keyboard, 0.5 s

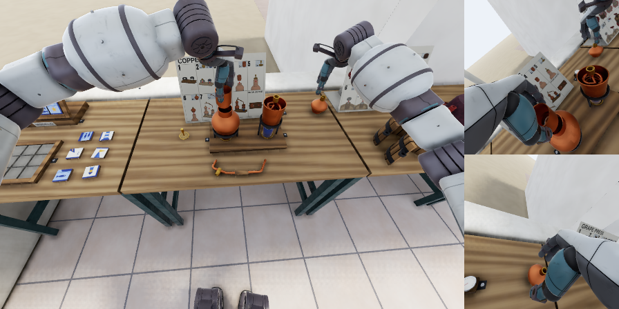R 413 448 715, -1 100 -1, 44 1 90, 73, tips 21 11 153, 34 104 155, 9 105 155. L -30 361 538, -1 100 -1, -26 -1 -96, 52, tips 22 -20 153, 34 -92 154, 9 -93 154. Base. Head 5 55. Camera 623, 0 82 58, 100 0 0

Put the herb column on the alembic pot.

R> d51 f24 w21 e8 L> x15
